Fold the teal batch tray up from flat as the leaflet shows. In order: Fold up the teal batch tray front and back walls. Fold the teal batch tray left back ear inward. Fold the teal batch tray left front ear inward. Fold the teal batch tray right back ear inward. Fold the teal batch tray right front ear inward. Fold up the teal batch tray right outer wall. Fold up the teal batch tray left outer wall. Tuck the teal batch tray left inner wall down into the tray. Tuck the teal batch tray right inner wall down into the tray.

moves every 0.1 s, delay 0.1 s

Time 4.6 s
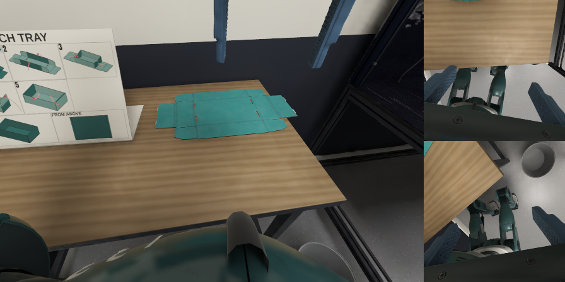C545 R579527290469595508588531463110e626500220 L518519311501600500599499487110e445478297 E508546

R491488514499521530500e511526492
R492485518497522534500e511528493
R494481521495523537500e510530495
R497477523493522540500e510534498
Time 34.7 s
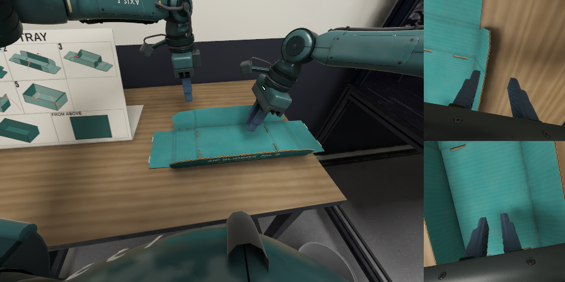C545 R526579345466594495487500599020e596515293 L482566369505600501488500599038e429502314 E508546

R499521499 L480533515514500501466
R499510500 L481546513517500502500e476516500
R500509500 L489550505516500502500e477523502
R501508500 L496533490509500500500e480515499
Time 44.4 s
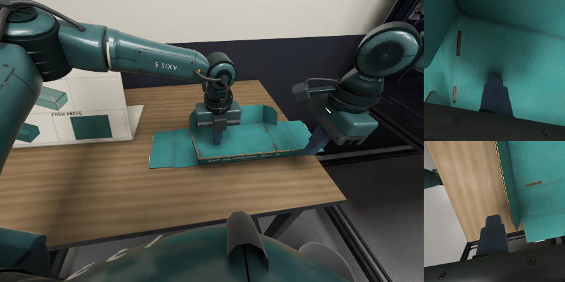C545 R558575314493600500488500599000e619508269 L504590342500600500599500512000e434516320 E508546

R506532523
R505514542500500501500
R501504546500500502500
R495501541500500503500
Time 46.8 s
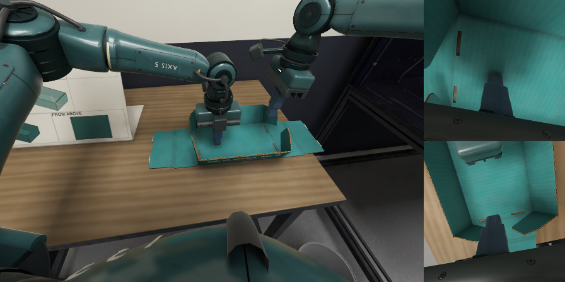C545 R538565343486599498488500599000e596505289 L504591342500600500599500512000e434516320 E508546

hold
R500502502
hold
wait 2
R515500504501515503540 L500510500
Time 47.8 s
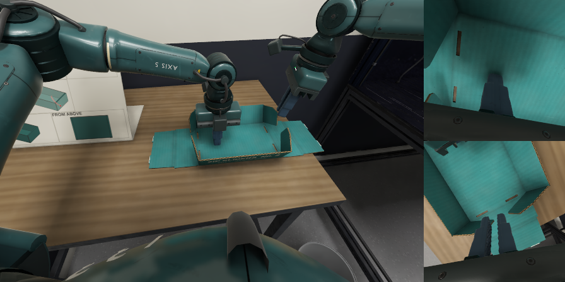C545 R548565346481598507521497598016e604505284 L504591342500600500599500512000e434516320 E508546

R534503508503535506540e521500477
R531507508503535506540e517500480
R527512508504535506540
R523521508504536507538
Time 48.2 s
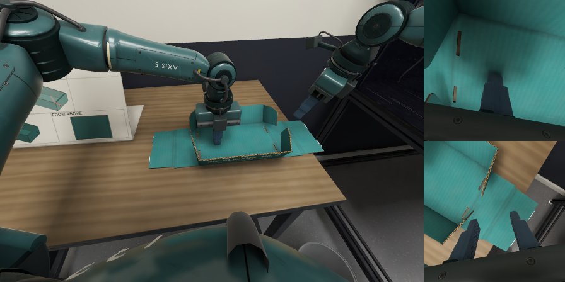C545 R563567349480595525572497570056e615505273 L504591342500600500599500512000e434516320 E508546

R518527508503536507500e512515494
R514532508503535507500e510521499
R512533507503533506500e506518502
R507529505502521504500
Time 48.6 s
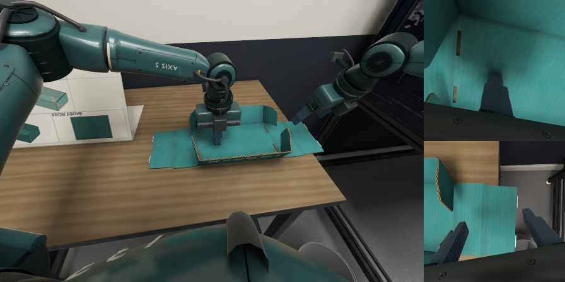C545 R570576352486592537595502531088e618510271 L504591342500600500599500512000e434516320 E508546

R502524502501508502500
R498520500e502514504
R496516500e501513504
R492511500
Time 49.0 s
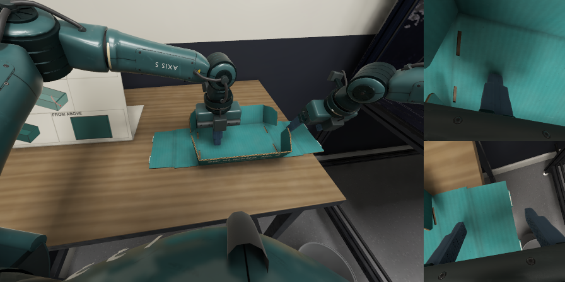C545 R571587353490591541599505513090e619517273 L504591342500600500599500512000e434516320 E508546

R488506500500500500500
R487502499
R488501499
R491501499
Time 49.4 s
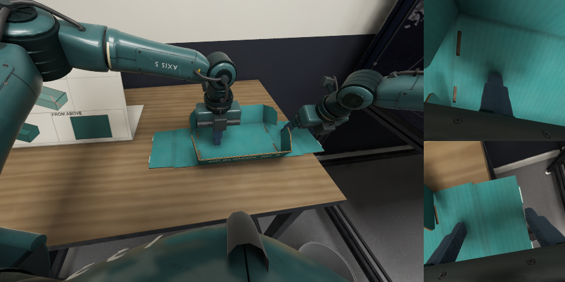C545 R567589353491591541599505512090e618517275 L504590342500600500599500512000e434516320 E508546

hold
hold
R493498499
R493495500
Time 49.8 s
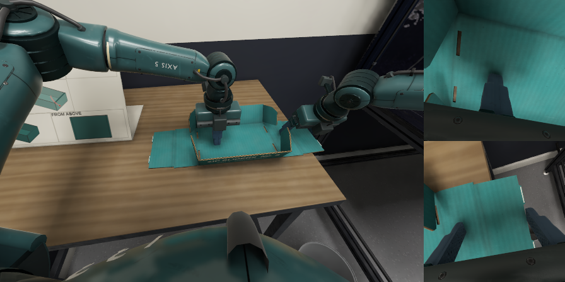C545 R567589353492590542599503512092e617516275 L503590342500600500599500512000e434516320 E508546

R492490500
R491487500
R490486499
R488486499
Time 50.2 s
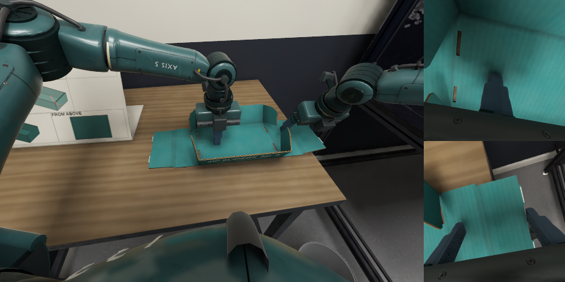C545 R567585353492591542599503512092e617515275 L503590342500600500599500512000e434516320 E508546

R487486499
R485487499
R485490499
R486494499
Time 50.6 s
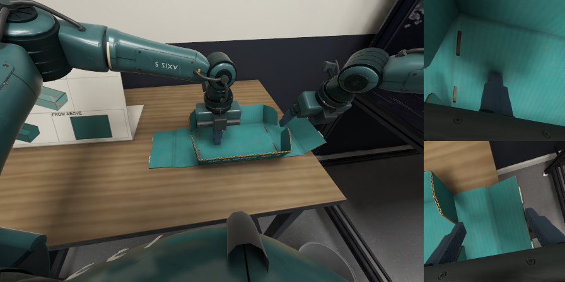C545 R564579352492591542599503512091e616513275 L504590342500600500599500512000e434516320 E508546

R490498500
hold
hold
hold
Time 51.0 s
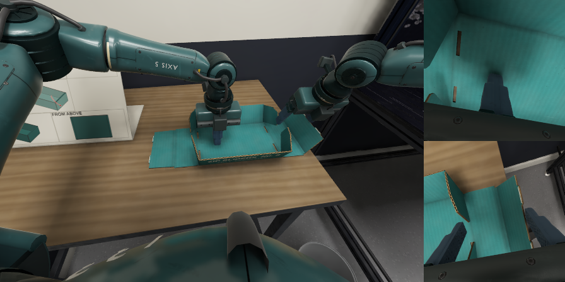C545 R560576352491591542599504512090e615511276 L504590342500600500599500512000e434516320 E508546

R500502501500500500460
R501503501500500499460e499497500
R502504501500500499460e499497500
R502504501499499499460
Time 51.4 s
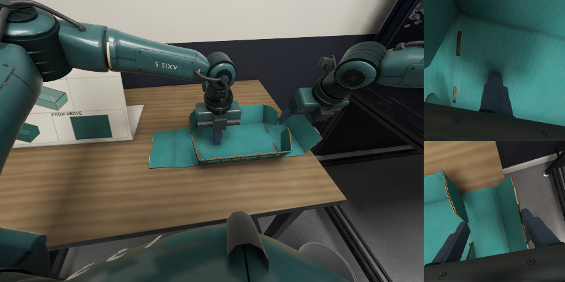C545 R561577352493590542599502512070e615511276 L504591342500600500599500512000e434516320 E508546

R503505501499499499460
R503504501500500499460
R502504501500500499460
R500502501500500500460
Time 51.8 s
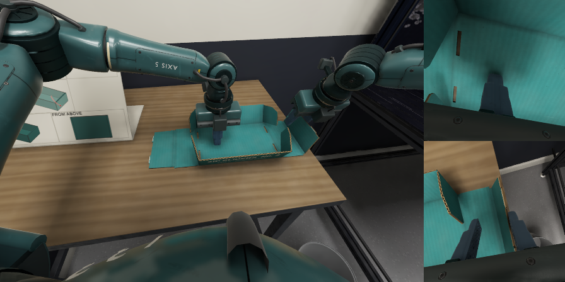C545 R563578352495590542599500512038e615511276 L504591342500600500599500512000e434516320 E508546

R499502501499500500466
hold
hold
hold
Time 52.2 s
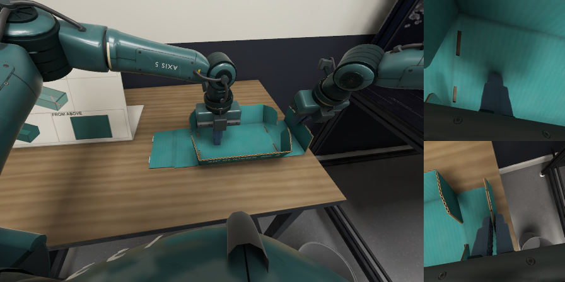C545 R563578352495591542599500512004e615511276 L504591342500600500599500512000e434516320 E508546

hold
R498500501
R497494501
R495486501
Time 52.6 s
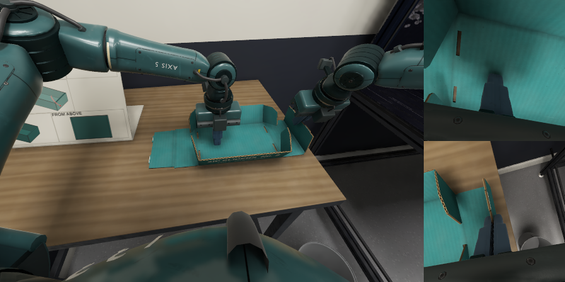C545 R563578352496591542599499512002e615511276 L504591342500600500599500512000e434516320 E508546

R490479500
R484475500
R477475499500500502500
R471478498500500502500e486484506
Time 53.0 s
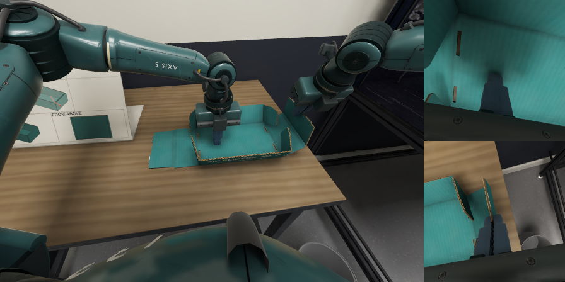C545 R559568352497591542599498512002e613507276 L504591342500600500599500512000e434516320 E508546

R467485498500500499500
R466492498501500496500
R469498498501499493500
R474502499501499492500
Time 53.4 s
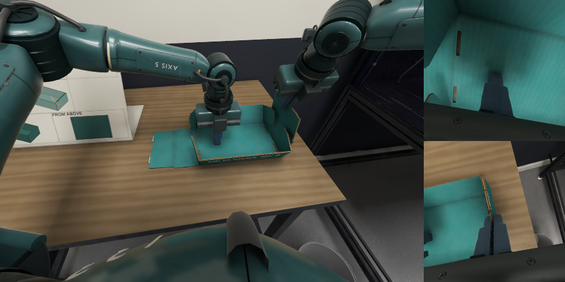C545 R547562350501591542599493512002e605501280 L504591342500600500599500512000e434516320 E508546

R484503500501500495500
hold
R498502502500500501500
hold
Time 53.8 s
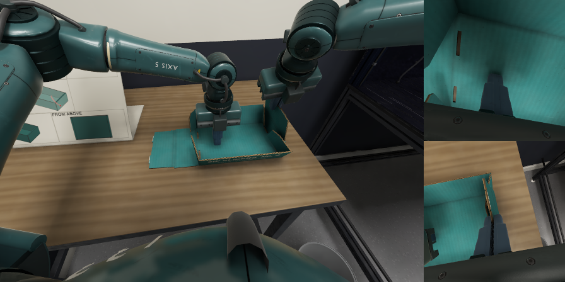C545 R542562349508590543598485512002e598498284 L504591342500600500599500512000e434516320 E508546

hold
hold
R503499502500500504540
R507494503499498506540
R510483503497487504540
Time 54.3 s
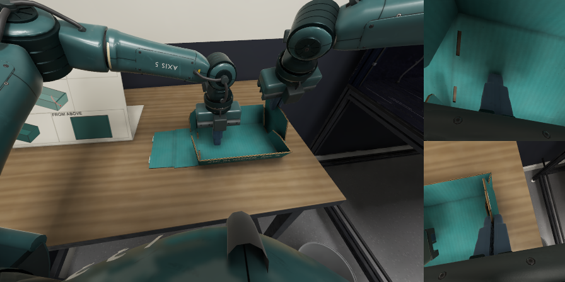C545 R542562349507590543598486512007e598498284 L504591342500600500599500512000e435516320 E508546

R509475503495474500540e516502488
R503478501494467497540
R493489498494466497540
R482504495494467497540
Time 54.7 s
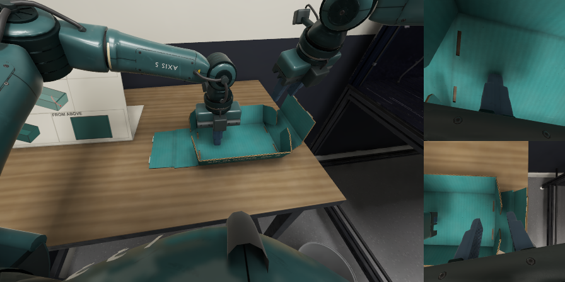C545 R544553349492593536587489548047e605501280 L504591342500600500599500512000e434516320 E508546

R475514494495467496540
R473520494495466496540e488512517
R476523494494466496500e487512517
R483527496494466496500e488516517
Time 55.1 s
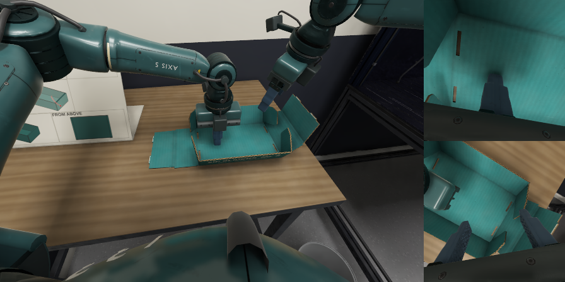C545 R536558347483596524559490580078e602505285 L504591342500600500599500512000e435516320 E508546

R490532498495467497500e490521516
R494536500495467497500e489523516
R495538500495468496500e487523516
R496542501496475497500e489523514
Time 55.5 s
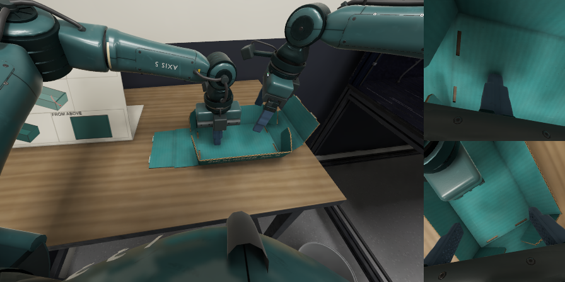C545 R530572345481598505508497600100e595515294 L504590342500600500599500512000e434516320 E508546

R498545501497484498500e493523510
R500536500e497518506
R500521500500498500500e500510502 L499509500
R500511501e501504500 L499499500
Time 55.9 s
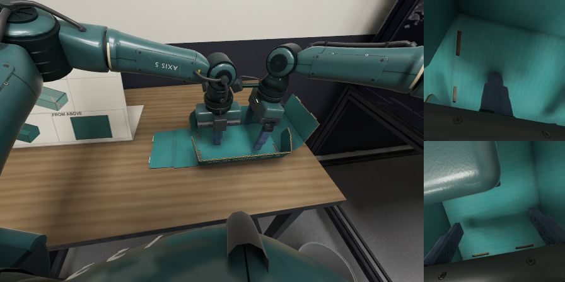C545 R529587345483598497488501599100e594522297 L504591342500600500599500512000e434516320 E508546

R500509501 L499487500
R500508500 L500474500e498484495
R500510499 L500469499
L500481500
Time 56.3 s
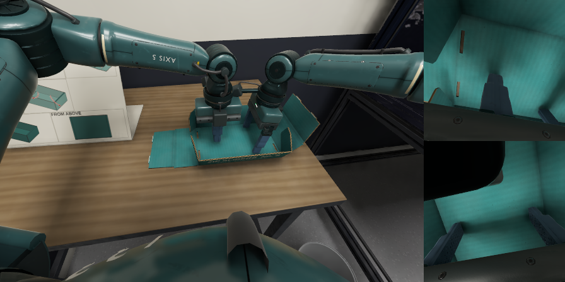C545 R529589345483598498488500599100e593523297 L503583342500600500599500512000e434511318 E508546

L500494501
hold
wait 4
L500501502
hold
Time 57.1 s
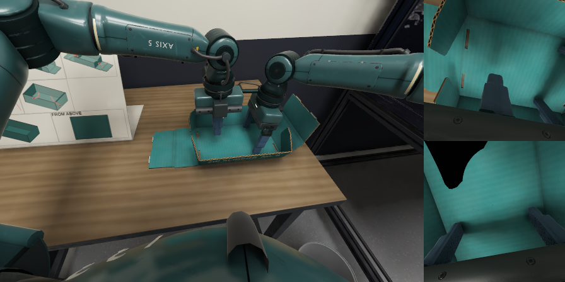C545 R529589345483598498488500599100e593523297 L503580342500600500599500512000e434510318 E508546

hold
hold
L498481500504500500540
L493463499508499500540
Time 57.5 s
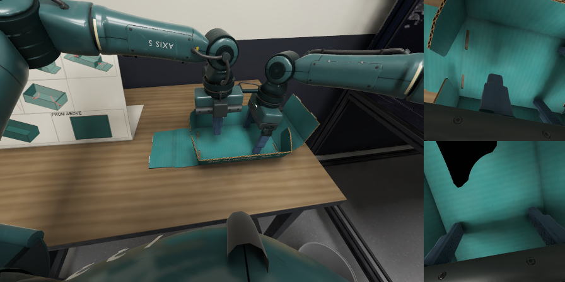C545 R529589345483598498488500599100e593523297 L503580342500600500599500512000e434510318 E508546

L480461498510499500540
L466475497510500500540
L457488496510500500540e456488480
L453496495510500501540e454493479
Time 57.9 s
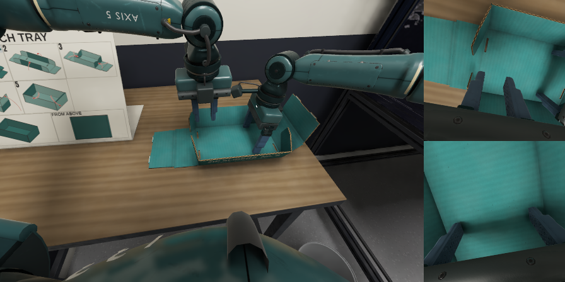C545 R529589345483598498488500599100e593523297 L491565340500599517599497512039e419501310 E508546

L452501495510500501540e453500477
L453506496509500500540e454506476
L457516498509499500533
L463527501510499500500
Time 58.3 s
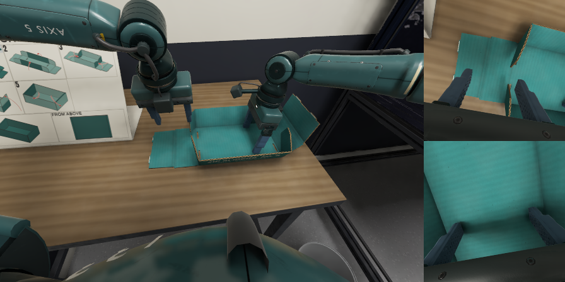C545 R529589345483598498488500599100e593523297 L471568338500595531599496512075e400503301 E508546

L472537503510500501500
L480541504509500501500
L489535504
L497525502
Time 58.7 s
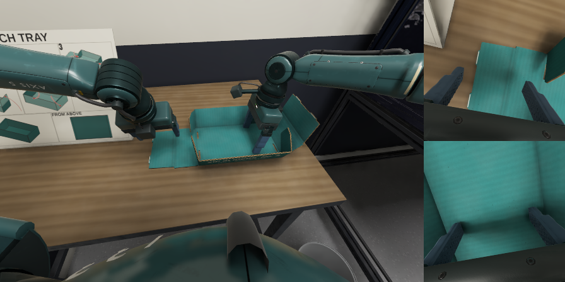C545 R529589345483598498488500599100e593523297 L462582339499591542599495512090e393511298 E508546

L501518501
L502515501500500500500
L504511501
L506508501
